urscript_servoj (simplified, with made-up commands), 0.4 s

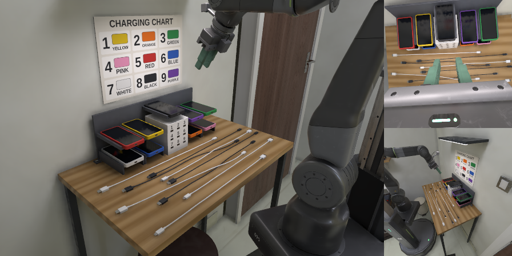R joints 62 3 87 0 60 0, 210 -422 1207, 24 -44 -86, -88 -47 0, 30. Torso joints 437. Camera 550 414 1384, -31 -86 -41, -94 34 2
servoj([1.0820, 0.0481, 1.5212, 0.0005, 1.0452, -0.0042])
rq_move(186)
set_torso([0.437])

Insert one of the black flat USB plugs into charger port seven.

servoj([1.0823, 0.0487, 1.5237, 0.0007, 1.0417, -0.0047])
set_torso([0.397])
